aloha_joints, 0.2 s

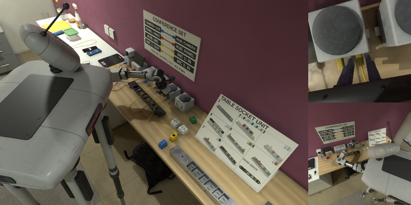R joints -8 84 82 107 -70 -88 -54, 636 -395 45, 24 -23 -94, -69 -72 0, 27. Torso joints 553. Base. Camera -460 -492 1007, 72 12 -68, 16 -99 0
[-0.135, 1.462, 1.431, 1.867, -1.227, -1.535, -0.936, 0.24, 0.553, 0.000, 0.000, 0.000]

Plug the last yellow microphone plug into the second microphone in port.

[-0.148, 1.486, 1.389, 1.905, -1.265, -1.575, -0.952, 0.24, 0.553, 0.000, 0.000, 0.000]
